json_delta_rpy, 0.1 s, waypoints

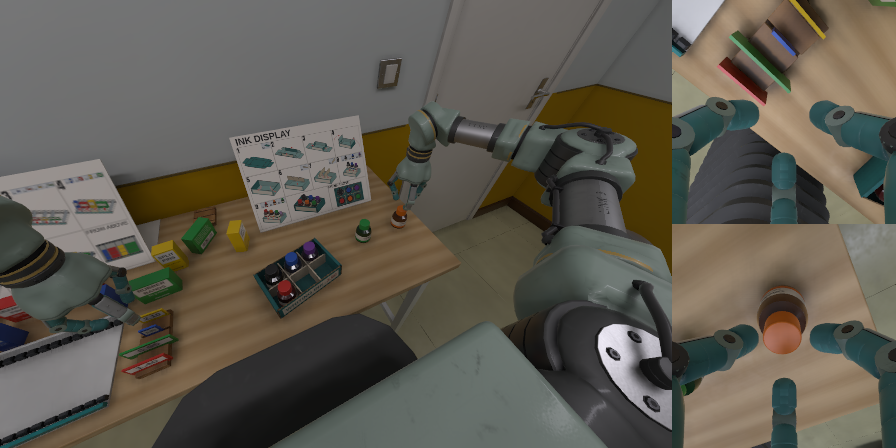R 491 -453 948, 0 0 -100, -86 -50 0, 40, tips 0 -28 146, 25 14 146, -24 14 146. L 402 254 1009, 0 0 -100, 96 -26 0, 39, tips 0 28 146, 24 -14 147, -24 -14 147. Base. Head -25 47. Camera 98 -34 1413, 62 -28 -73, -42 -91 0

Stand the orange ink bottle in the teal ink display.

{"right": {"position": {"x": -2.2, "y": 2.2, "z": -18.9}, "rotation": {"roll": -0.1, "pitch": 0.0, "yaw": -0.8}, "grip": 0.29, "thumb": {"thumb_x": 0.0, "thumb_y": -0.1, "thumb_z": 0.0}, "index": {"index_x": -0.3, "index_y": 0.7, "index_z": 0.0}, "middle": {"middle_x": -0.6, "middle_y": 0.6, "middle_z": -0.1}}, "left": {"position": {"x": 0.0, "y": 0.4, "z": 0.0}, "rotation": {"roll": -0.1, "pitch": 0.0, "yaw": 0.0}, "grip": 0.27, "thumb": {"thumb_x": 0.0, "thumb_y": -0.8, "thumb_z": 0.0}, "index": {"index_x": -0.8, "index_y": 0.3, "index_z": -0.1}, "middle": {"middle_x": 0.3, "middle_y": -0.5, "middle_z": -0.1}}, "base": {"forward": 0.3, "left": -0.7, "turn_left": 0.0}, "head": {"pan": 0.1, "tilt": 0.0}}
